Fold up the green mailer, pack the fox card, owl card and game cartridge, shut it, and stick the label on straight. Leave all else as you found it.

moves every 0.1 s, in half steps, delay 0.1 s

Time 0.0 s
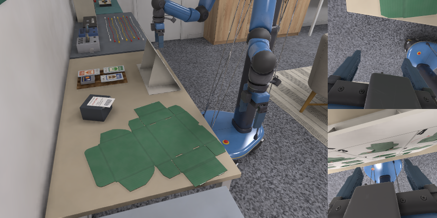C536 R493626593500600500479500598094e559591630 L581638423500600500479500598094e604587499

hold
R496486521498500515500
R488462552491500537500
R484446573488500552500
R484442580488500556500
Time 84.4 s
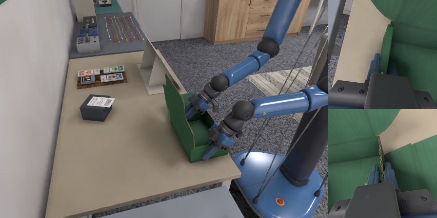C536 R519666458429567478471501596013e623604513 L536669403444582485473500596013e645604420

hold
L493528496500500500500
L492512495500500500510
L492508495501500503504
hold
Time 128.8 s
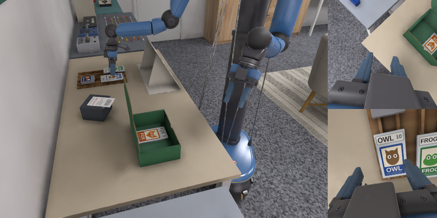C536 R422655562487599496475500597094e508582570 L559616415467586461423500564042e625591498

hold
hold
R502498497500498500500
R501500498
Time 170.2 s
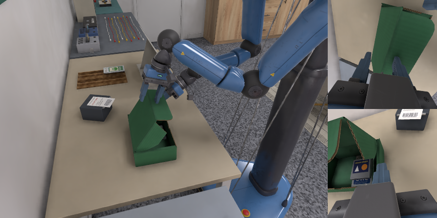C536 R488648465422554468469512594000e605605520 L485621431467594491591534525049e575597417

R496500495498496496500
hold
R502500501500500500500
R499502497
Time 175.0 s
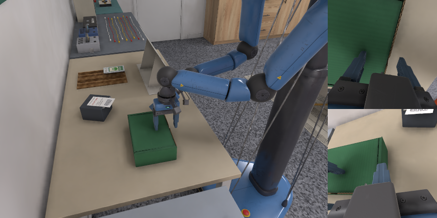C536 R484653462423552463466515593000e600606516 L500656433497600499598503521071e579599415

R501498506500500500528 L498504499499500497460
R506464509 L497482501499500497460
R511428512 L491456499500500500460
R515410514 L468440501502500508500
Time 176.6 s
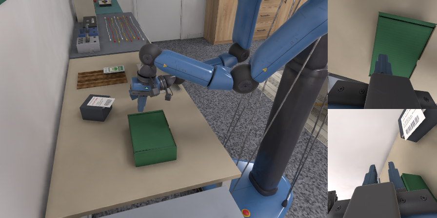C536 R461635465408517464499590544028e589607511 L475633433478598502595521522000e565591416

R457516553457532496500
R463522562457534496500
R465528570457538496500
R466548549472526496500
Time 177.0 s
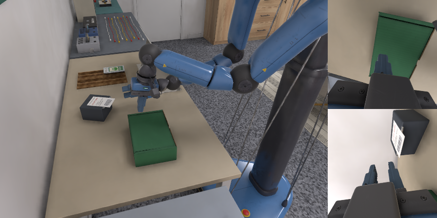C536 R452639477402510485509599510028e582607509 L475633433478598502595521522000e565591416

R468568517489510498500
R469574499
R482548495
hold
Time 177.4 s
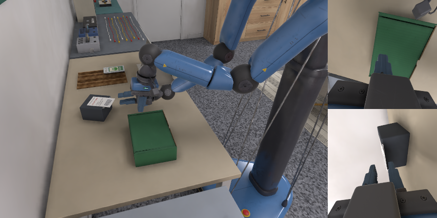C536 R445653481401510492510600501028e570605505 L475633433478598502595521522000e565591416

R503502499
hold
hold
hold
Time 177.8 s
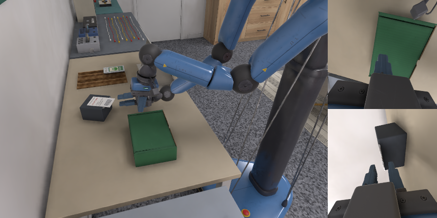C536 R445653481401510492510600501028e568605505 L476633433478598502595521522000e565591416

R482504495
R465504492
R461502494
R471504498
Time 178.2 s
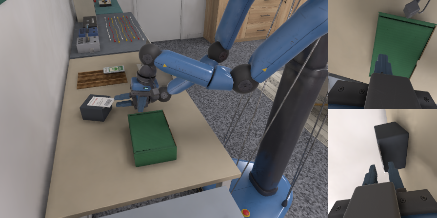C536 R440654480401510492510600501028e563603503 L475633433478598502595521522000e565591416

R475502498
R478500498
R487500499
hold
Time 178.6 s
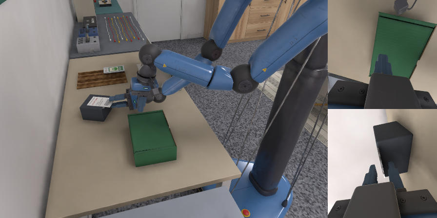C536 R434655480401510492510600501028e554600501 L475633433478598502595521522000e565591416

hold
R500498500500500500472
hold
hold
hold
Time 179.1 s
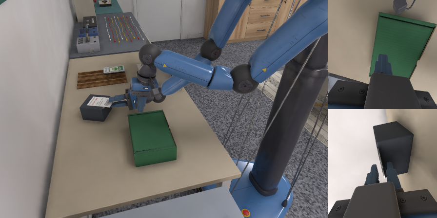C536 R434655480401510492510599501014e553600501 L475633433478598502595521522000e565591416

hold
hold
hold
hold
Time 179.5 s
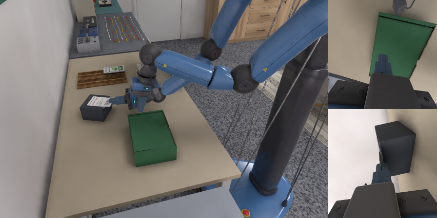C536 R434654480401509492509600500000e553600501 L476633433478598502595521522000e565591416

R502506501 L498496499
R504494500 L493474496
R509476501 L487454494500502500500
R513456501 L492464495
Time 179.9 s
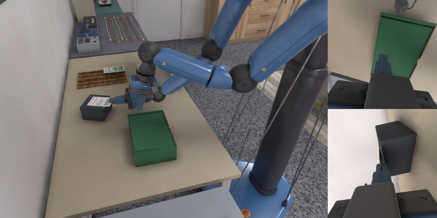C536 R434652480401510492510600500000e555601502 L474629433478598502595521522000e564591416

R515442502
R515436502
R513438501
R527450487500496500500
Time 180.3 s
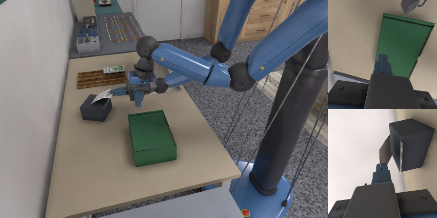C536 R437640480401510492510599500000e566604505 L474626432478598502595521521000e562589416

R559474459500490500500
R584492440500484500500
R594496434502482501500
R595496433502482501500
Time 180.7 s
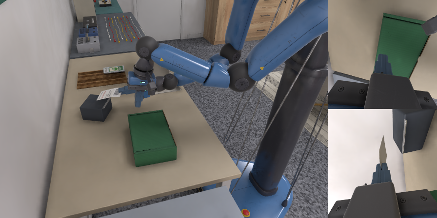C536 R451635471402511483511599501000e579607507 L473627432479598502595520521000e562589416

R594498434500482500500
R592498433499482502500
R591498435499482502500
R592498433500480500500
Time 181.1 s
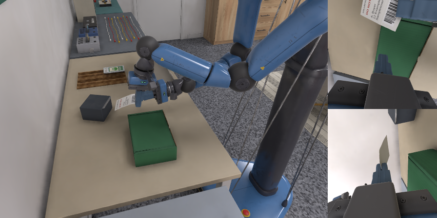C536 R472635456405510470510599503000e592607513 L474626432479598502595521521000e562589416

R592498433500480500500
R575510434500482500500
R543532437500486500500
R515538450500490500500
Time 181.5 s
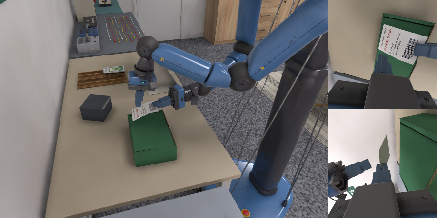C536 R490637442410511458510599504000e597606520 L474626432478598502595521521000e562589416

R502522475
hold
hold
R502498501
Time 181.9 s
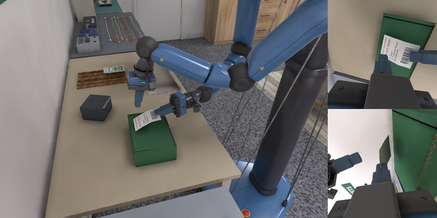C536 R490641437411511455509599505000e594606517 L473627432479598502595521521000e562589416

hold
L500502500
R501512498 L498522499
R503526499 L498546499
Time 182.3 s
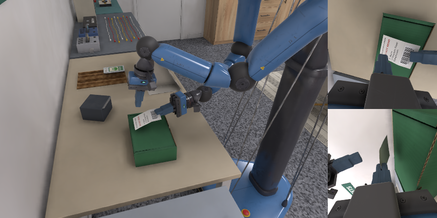C536 R490641437411510455509599505000e594606517 L474627432478598502595521521000e562589416

R504528500 L500558500
R507524500 L502558501
R509524501 L502558501
R509524501 L500556500
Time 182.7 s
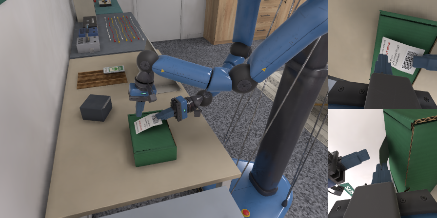C536 R492647437411511455509599505000e593607516 L473640432479598502596520521000e564591416

R506516502 L500554500
L501550498
L501538498
L500526500
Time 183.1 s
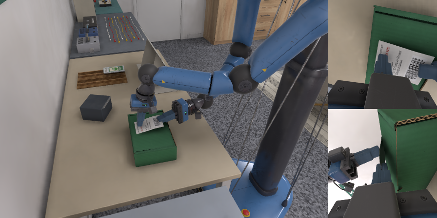C536 R493650437411511455509599505000e592607516 L474652432479598502596520521000e564591416

L500518500
R500498500500500500512 L500516500
L500512500
hold
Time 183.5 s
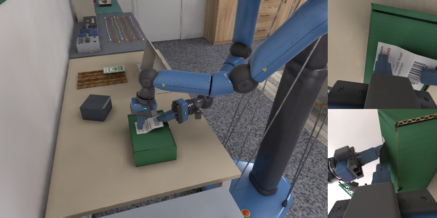C536 R492650437411511455510599505000e592607516 L473654432478598502595521521000e564591416

hold
hold
hold
hold
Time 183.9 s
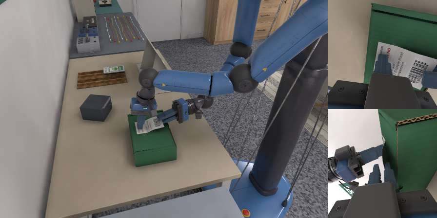C536 R493649437411510455509599505012e593607516 L473654432478598501595521521000e564591416

hold
hold
R510500506
R523500512
R533498519
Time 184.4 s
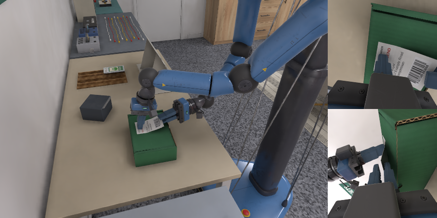C536 R495649438411511455509599505012e593607517 L473654432478598502595521521000e564591416

R539490520
R555480528 L502500501
R569470537500500500540 L504486500
R559468533500500500540 L518478505
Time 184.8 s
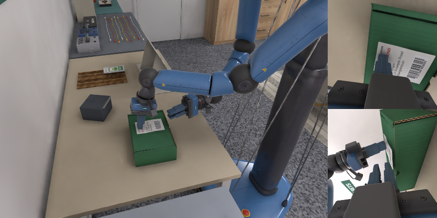C536 R506646444411511455510599505012e599605526 L474654432479598502595521521000e564591416

R543470522499500502540 L535480508
R535470515499500502536 L544494509
R530474512 L540510509
R518484509 L523518505
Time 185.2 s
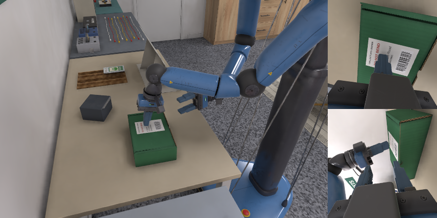C536 R515640449411511455510599505052e603601538 L481651434478598502595521521000e571595416

L506520502
L498520499
L498518499
L500516500
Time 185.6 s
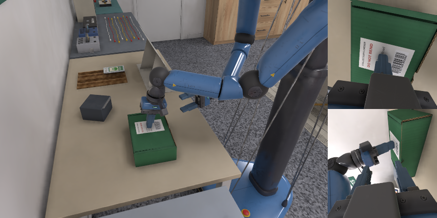C536 R517638450411510455509599505056e604600541 L483655434478598502595521521000e573596416

L500514500
L500502500
L503488499
R498500499 L519478503
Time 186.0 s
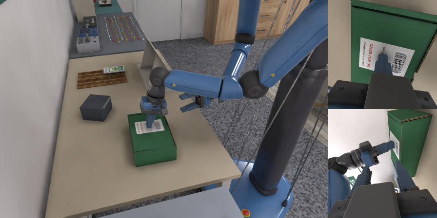C536 R517638450411510455509599505056e604600541 L483654434478598502595521521000e573596416

L538476508
L546492510
L543508511
L525516506
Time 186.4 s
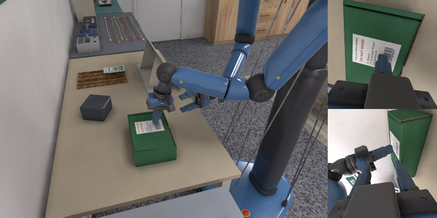C536 R517638449411510455509599505056e604600540 L491651436478598502595521521000e579599415

L506520502
L500522500
L500518500
L500514500
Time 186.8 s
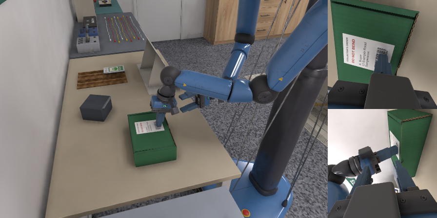C536 R517638449411510455509599505056e604600540 L493655436478598502595521521000e583601415

hold
hold
hold
hold
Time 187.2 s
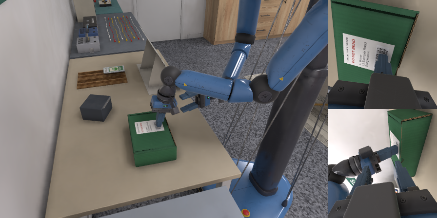C536 R517638449411510455509599505056e604600540 L493655436478598501595521521000e582600415

hold
hold
R496500500
hold
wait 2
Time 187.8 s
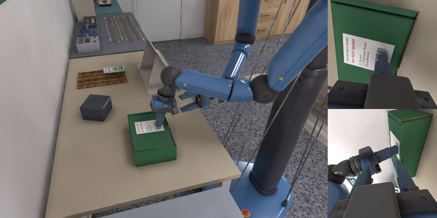C536 R517638449411510455509599505056e604600540 L493655436478598501595521521000e582600415

L500488500
L503464495502498501540
L516446482504492505540
L536444466505486508540
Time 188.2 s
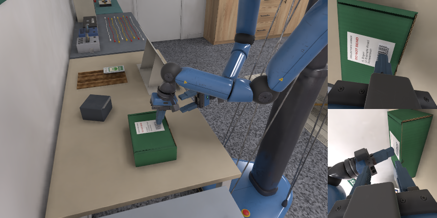C536 R516638449411510455509599505056e604600540 L493650435477597502595522523000e583601415

L550448451504480509540
L558452442504478509540
L559456441504476512540
R500500500 L559456441504476512540
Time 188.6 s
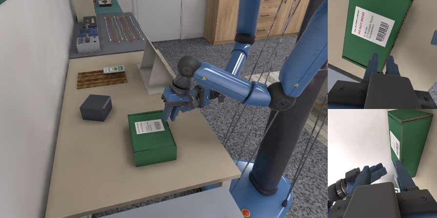C536 R517638449411510455509599505056e604600540 L505639425470595501589527537029e595605410

L559456441505476510539
L553460446505476510500
L533474467
L512492489499496502500
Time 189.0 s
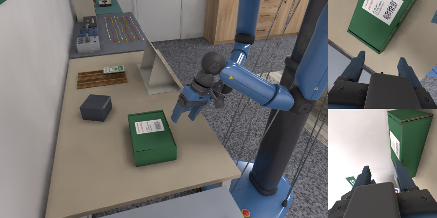C536 R517638449411510455509599505056e604600540 L516630413462592499578533553075e611607407

L501500498
hold
hold
hold
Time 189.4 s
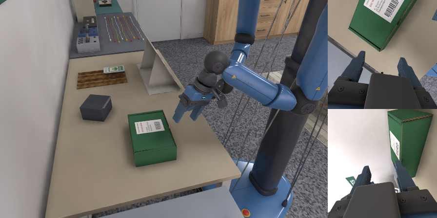C536 R517638449411510455509599505056e604600540 L517629412462592498578533553075e612607406

hold
hold
hold
hold
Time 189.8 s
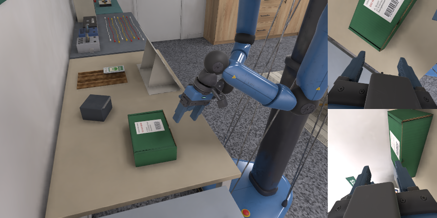C536 R517638449411510455509599505056e604600540 L517629412462592498578533553075e612607406

hold
hold
hold
hold
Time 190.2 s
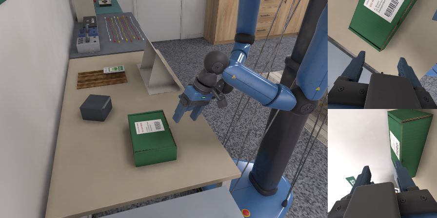C536 R517638449411510455509599505056e604600540 L517629412462592498578533553075e612607406

hold
hold
hold
hold
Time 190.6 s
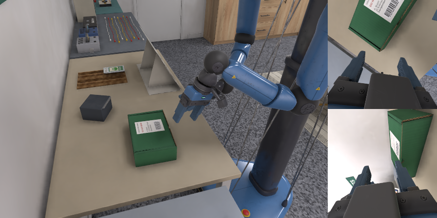C536 R517638449411510455509599505056e604600540 L517629412462592498578533553075e612607406

done
